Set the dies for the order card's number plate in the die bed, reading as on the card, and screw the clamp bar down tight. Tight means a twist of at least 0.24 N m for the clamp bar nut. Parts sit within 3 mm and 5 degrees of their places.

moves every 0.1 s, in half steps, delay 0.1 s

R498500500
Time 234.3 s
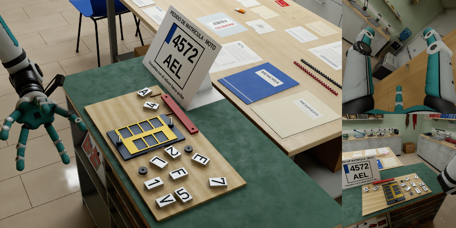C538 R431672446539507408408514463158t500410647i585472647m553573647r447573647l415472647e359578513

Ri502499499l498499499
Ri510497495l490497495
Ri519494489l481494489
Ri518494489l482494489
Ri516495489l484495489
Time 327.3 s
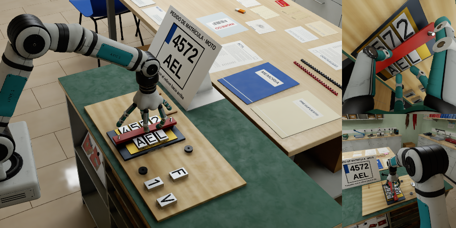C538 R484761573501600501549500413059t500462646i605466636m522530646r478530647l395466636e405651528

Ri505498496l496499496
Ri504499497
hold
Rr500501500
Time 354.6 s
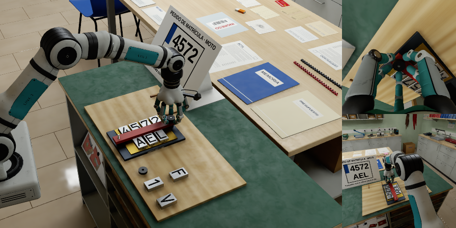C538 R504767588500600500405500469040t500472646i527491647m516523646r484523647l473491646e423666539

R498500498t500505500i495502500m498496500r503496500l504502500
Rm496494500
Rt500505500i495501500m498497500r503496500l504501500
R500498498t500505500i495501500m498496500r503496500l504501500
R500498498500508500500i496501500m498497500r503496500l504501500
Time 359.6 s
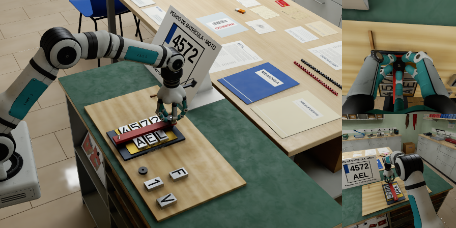C538 R504767588500600500481500402036t500474646i524492646m515521646r485521646l476493646e422666539

R498498498500400500500t500499500l498499500
R499498496500398500500i501500500
R499498496500398502500i501500500r500501500l498499501
R498498498500400502500
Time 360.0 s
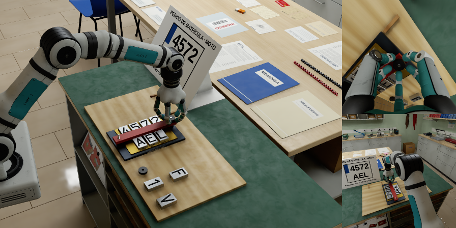C538 R504767588500600500555499417039t500473646i526492646m516522646r484522647l475492646e422666539

R498500498502400500500
R498498498502398500500
R498496498500398500500
R498498498500400500500
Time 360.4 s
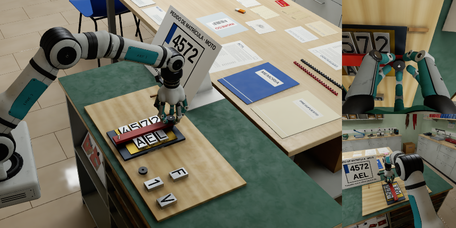C538 R504767588500600500598500480039t500473646i526492646m516522646r484523647l473491647e422666539

R498498498500400500500
R500498498500400500500
R500498498500398500500
R498498498500398500500
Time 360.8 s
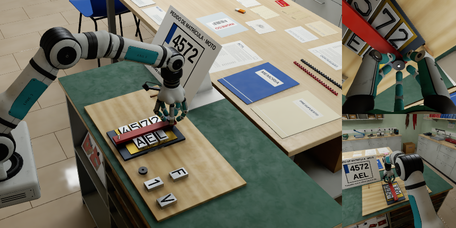C538 R504767588500600500589500545039t500473646i526492646m516522646r484523647l473491647e423666539

R498498498500400500500
R498498498500400500500
R498498498500398500500
R498498498500398500500
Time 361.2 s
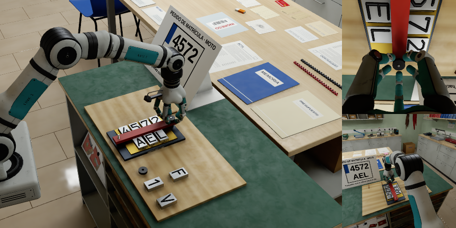C538 R504767588500600500522500598039t500473646i526492646m516522646r484523647l473491647e423666539

R498498498500400500500
R498498498500400500500
R498498498500400500500
R498496498500400500500
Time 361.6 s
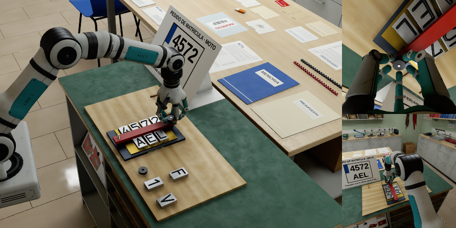C538 R504767588500600500447500585039t500473646i526492646m516522646r484523647l473491647e423666539

R498496498500398500500
R498498498502398500500
R498498498502400500500
R499498496500400500500
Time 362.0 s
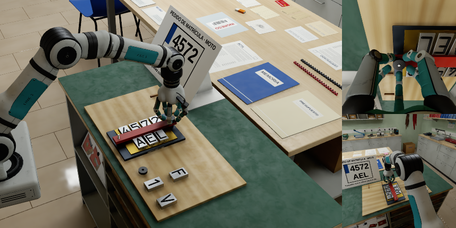C538 R504767588500600500403500523039t500473646i526492646m516522646r484523647l473491647e423666539

R499498496500406500500
R498498498500442500500
R500498498500480500500
hold
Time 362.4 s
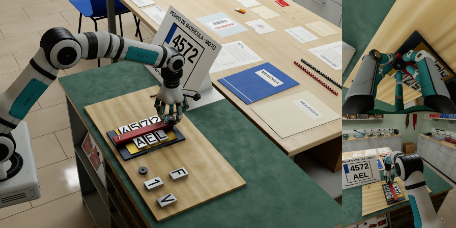C538 R504767588500600500405500469039t500473646i526492646m516522646r484523647l473491647e423667539

R498498498
Rt500501500i499500500r501498500l502501500
R498500498t500505500i496501500m498497500r503495500l505502500
R498502498
Rt500505500i496501500m498497500r503495499l505502499
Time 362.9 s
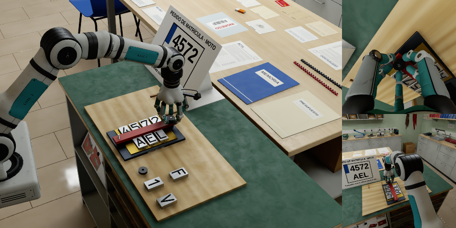C538 R504767588500600500405499469034t500475646i524492646m515521646r485520647l476492647e423667539

Rt500505500i496501500m498497500r503496499l505502499
Rt500500501i496501500m498497500r502497500l504501500
R499498496500508498500t500499500i496501500m499499500r500501500l499500500
R499498496500544498500t500504498i496501498m498497498r503496498l504501498
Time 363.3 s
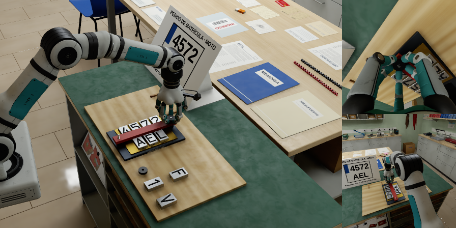C538 R504767588500600500405500470029t500478647i521493647m513519647r487517647l479493647e423666539

R498498498500582500500t500509496i493503496m495493496r505492495l509503495
R498498498502598500500t500510495i491504494m494492495r506490494l512503494
R498498498500600500500t500510495i491505494m494491495r506489494l512503494
R498498498500600500500
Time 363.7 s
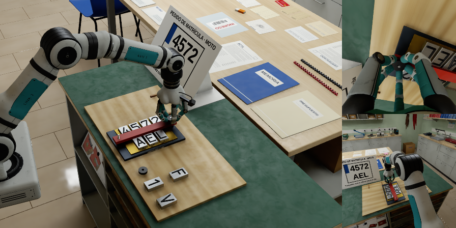C538 R504768588500600500402500520027t500479647i520493646m513518646r488517646l480494646e423666539

R498496498500602500500i491504495
R498496498500602500500l510503495
R498496498500600500500
R496496497500600500500
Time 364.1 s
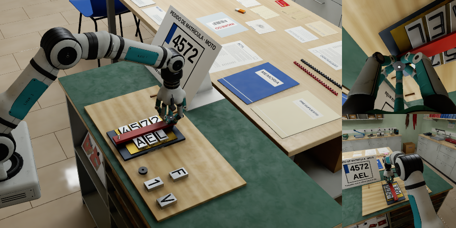C538 R504768588500600500453500588026t500479647i520493646m512518646r489517646l481494646e423666539

R498496498500602500500
R498496498500602500500
R498496498500602500500
R498496498500600500500i491505496r505488494
